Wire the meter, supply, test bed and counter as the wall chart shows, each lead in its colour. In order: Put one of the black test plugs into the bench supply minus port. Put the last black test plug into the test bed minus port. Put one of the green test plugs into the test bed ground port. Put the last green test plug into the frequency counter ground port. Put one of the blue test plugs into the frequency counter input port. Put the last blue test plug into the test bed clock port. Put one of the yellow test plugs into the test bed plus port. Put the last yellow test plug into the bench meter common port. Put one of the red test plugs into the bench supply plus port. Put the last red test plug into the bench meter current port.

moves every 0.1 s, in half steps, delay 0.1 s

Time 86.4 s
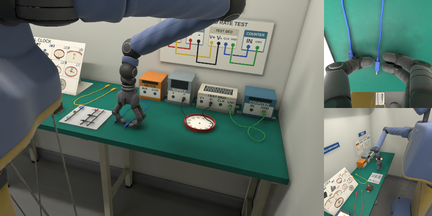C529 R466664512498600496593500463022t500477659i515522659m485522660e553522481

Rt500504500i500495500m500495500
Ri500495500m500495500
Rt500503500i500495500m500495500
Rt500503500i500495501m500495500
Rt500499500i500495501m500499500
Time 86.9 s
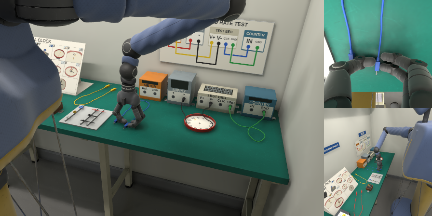C529 R466663512498600496593500463009t500483659i515515660m485514661e553522481

Ri500495500
Ri500495500m500501499
Ri500495500
Ri500495500
Ri500495500
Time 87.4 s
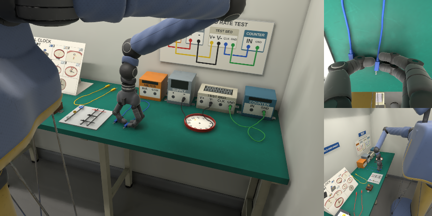C529 R466663512498600496593500463008t500481659i515510660m485514660e553522480

Rt500505498i500497499m500497499
Rt500513493i500492494m500491495
Rt500520488i500486490m500485491
Rt500521487i500483489m500483490
Ri500484490
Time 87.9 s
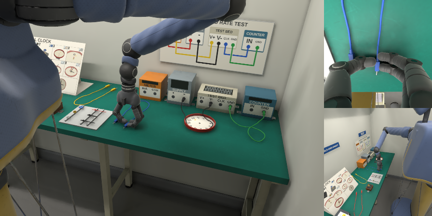C529 R466664512498600496593500463003t500484658i515508659m485513659e553522481

Rt500518488i500485491m500485492
Rt500515491i500487493m500487494
Rt500514492i500488494m500488495
hold
hold
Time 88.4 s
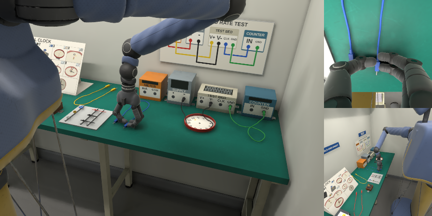C529 R466664512498600496593500463003t500485658i515508660m485513660e553522481

hold
hold
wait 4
R500476500500502500500
R503452503500504500500
R514430509500518500500
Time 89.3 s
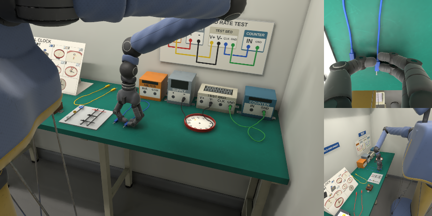C529 R466661512498600496593500462003t500485658i515508660m485513660e553521480

R531418518501534502500t500516490i500486492m500486493e532450449
R548410524501548502500
R558406529500556500500t500518489i500485491m500485492
R563408529500560500500t500520487i500483490m500483491
R566408532500564500500t500521486i500482489m500483490
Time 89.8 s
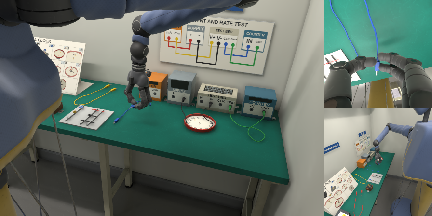C529 R479636519495600499568502427003t500485659i515508660m485513660e562507463

R574414530503564503500e533468412
R580420525507562506500
R591430519507562508500
R598444510507560508500
R605460505507560508500
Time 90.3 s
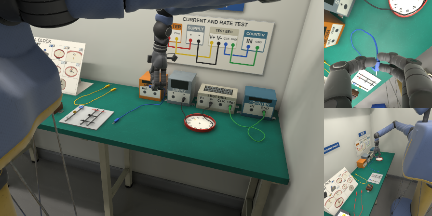C529 R499619525491599506522508403003t500485659i515507660m485513660e570503441

R608472502507562506500e519512394
R614484497501564504500
R613492493499562503500
R615500488498562501500
R615506486498562501500
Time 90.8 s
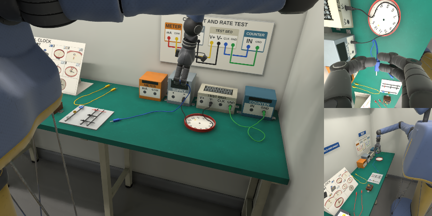C529 R532614524492599514461510408003t500485659i515507660m485513660e575507412

R614510484497562499500
R612514485495562498500
R612518485495562498500
R610520486495562498500
R611526483492564497500e498500501
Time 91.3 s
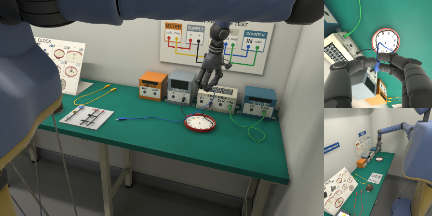C529 R563619520499599513418506444003t500485659i515507660m485513660e575511404

R606528485492562497500e499496515
R604536486492562497500
R599548485492562497500
R590562485496562495500
R581572488498560494500
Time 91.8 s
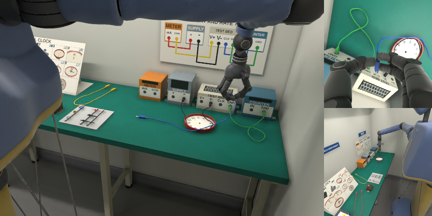C529 R590631516505600505400505497002t500485659i515507660m485513660e575511409

R572576487499552496500
R565574490500540496500e499512541
R557564493500524496500
R549552498501512497500
R532540505
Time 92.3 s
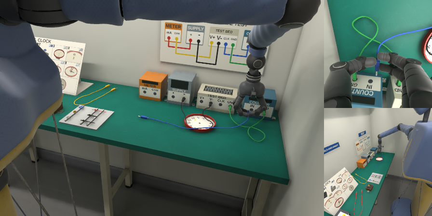C529 R608650514507600502404506529002t500485659i515507660m485513660e575515418

R520530507
R507514506
Rt500519488i500485491m500485492
R497496499t500516490i500488493m500487493
hold
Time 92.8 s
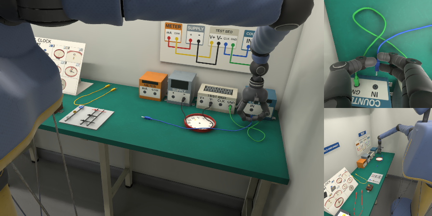C529 R611654515507600503405506529003t500485659i515507660m485513660e574516421

hold
R502494516496500500500
R507492536492500501500
R510492548492500501500i500487493m500486493
R509494541
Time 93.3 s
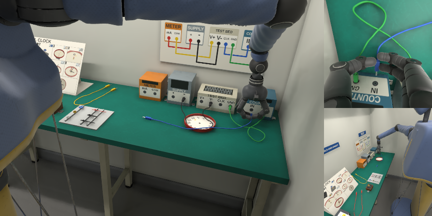C529 R612654520507600499404507529003t500485659i515507660m485513660e573516428

R508494531499500498500
R505494524t500517489
R506496521
R505496519
R502498512
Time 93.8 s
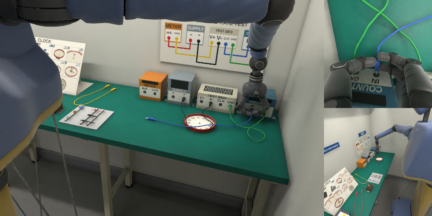C529 R615654528507600498404507529003t500484659i515507660m485513660e571518440

R500496506t500518489i500486492m500485492
Rt500520487i500484490m500483491
Rt500522485i500483489m500482490
hold
hold
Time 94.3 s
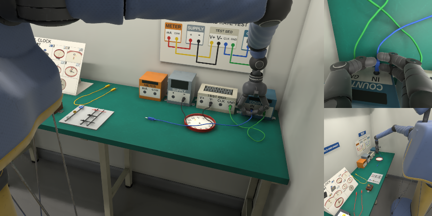C529 R615654529507600498404508529002t500485659i515507660m485512660e570518440

R498494505e494498524
R501494515e492504535
R503494520e490506540
R504494526e488510541
R506494532
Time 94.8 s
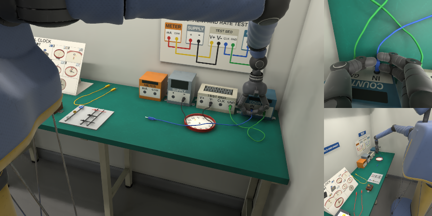C529 R616653530507600498405507529002t500485659i515507660m485513660e570517443

R507496529
R506496528
hold
R505496518
R500496506
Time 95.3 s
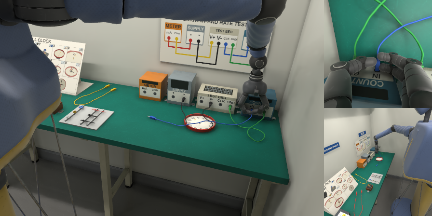C529 R616653531507600498405508529002t500485659i515507660m485513660e569518445

R499496503
hold
hold
R494496500
R493496494
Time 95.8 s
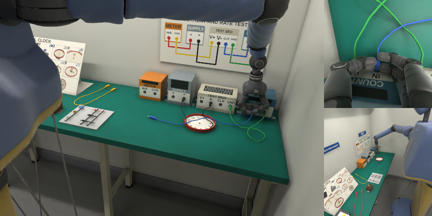C529 R616653531508600498405508529002t500485659i515507660m485513660e570517443

hold
hold
R497494497
hold
R497494497501500497500
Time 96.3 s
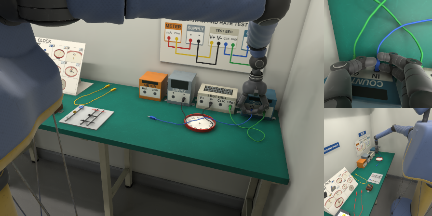C529 R616653531507600498404507529002t500485659i515507660m485513660e570517442

hold
R497494497500500500500
hold
hold
hold
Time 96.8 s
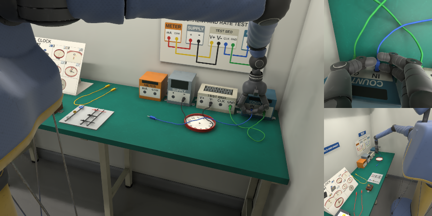C529 R616653531508600498405508529002t500485659i515507660m485513660e570517442

hold
R496496495t500519487i500486491m500484491
R495498493t500508493i500497496m500494495
R495498491t500497499i500509500m500504499
Rt500493500i500513500m500507499
Ri500514501m500508500
Rt500495500i500508501
